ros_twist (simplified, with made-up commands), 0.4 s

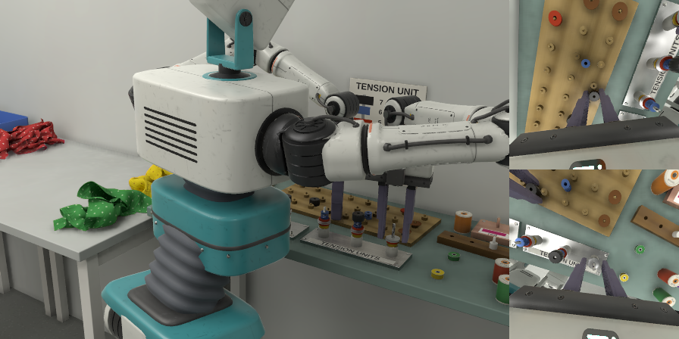R 338 -202 56, 1 0 -100, 45 -89 0, 38. L 394 3 23, 0 0 -100, -79 -62 0, 25. Base. Camera -616 -873 585, 62 72 -33, 76 -65 0

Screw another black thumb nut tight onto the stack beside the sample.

right_twist: {linear: {x: 0.000, y: 0.001, z: 0.001}, angular: {x: 0.00, y: 0.00, z: 0.00}}
right_gripper: {position: 0.043}
left_twist: {linear: {x: 0.000, y: 0.000, z: 0.030}, angular: {x: 0.00, y: 0.00, z: 0.01}}
left_gripper: {position: 0.014}
cmd_vel: {linear: {x: 0.000, y: 0.000}, angular: {z: 0.000}}
